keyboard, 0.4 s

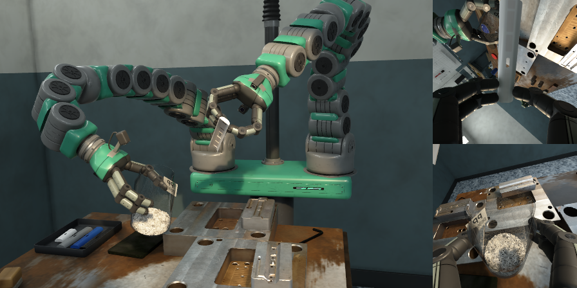R -140 255 830, 78 60 -14, -28 14 -95, 78, tips 0 -51 146, 12 44 147, -12 45 147. L 7 113 823, -61 54 -58, 77 59 -26, 18, tips 0 19 130, 12 -16 130, -12 -16 130. Camera 433, -1 18 98, 100 3 0

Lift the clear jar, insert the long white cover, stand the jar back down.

R> d6 r1 w1 i1 q1 x15 L> a45 r19 s19 k15 e6 x15
